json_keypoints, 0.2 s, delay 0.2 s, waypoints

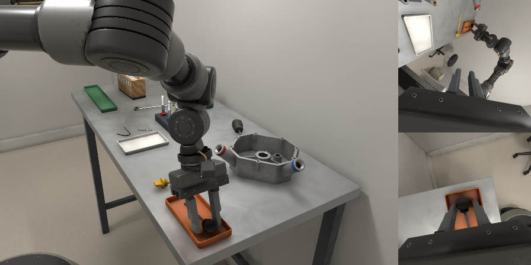R 460 -510 23, 0 -34 -94, -100 -1 0, 38. L 527 -34 226, -45 -82 -36, 9 -44 89, 18. Camera 181 -959 499, 45 77 -45, 87 -50 1
{"right": {"points": [460.8, -468.9, 135.7, 489.6, -510.1, 22.9, 431.3, -510.4, 23.2]}, "left": {"points": [580.5, 64.4, 269.8, 528.5, -42.3, 243.6, 525.2, -25.4, 209.4]}}

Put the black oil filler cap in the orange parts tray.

{"right": {"points": [460.9, -468.7, 139.7, 489.8, -509.9, 26.9, 431.5, -510.3, 27.2]}, "left": {"points": [580.3, 63.5, 269.6, 528.6, -43.1, 242.5, 525.0, -25.9, 208.5]}}
